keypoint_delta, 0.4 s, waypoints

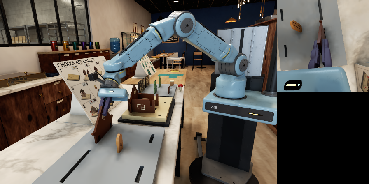R -135 211 529, -19 66 -72, -97 0 26, 6. Base. Camera 1132, -1 27 96, 100 5 0

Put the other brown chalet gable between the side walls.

R501485501494498499502498497 B500500500
